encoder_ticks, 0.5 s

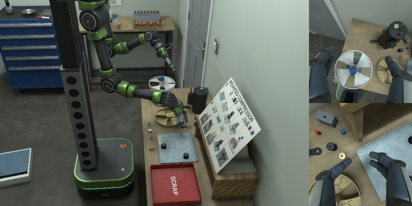R joints 25 4 87 43 -72 71, 566 -367 904, 41 -18 -90, -38 -92 1, 42, tips 0 -30 145, 12 29 146, -12 29 147. L joints -27 0 123 17 -76 117, 519 14 1100, 52 9 -85, 16 -99 0, 120, tips 0 69 146, 12 -68 147, -12 -68 147. Torso joints 771. Base. Camera 271 -1675 2017, 7 81 -59, 100 -8 1
2331,2090,3034,2536,1230,2852,42,0,-30,145,12,29,146,-12,29,147,1743,2047,3443,2240,1186,3380,120,0,69,146,12,-68,147,-12,-68,147,771,0,0,2048

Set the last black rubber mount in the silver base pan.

2218,2199,2855,2582,1289,2762,41,0,-30,145,12,29,146,-12,29,147,1742,2047,3445,2239,1185,3381,120,0,69,146,12,-68,147,-12,-68,147,771,0,0,2048
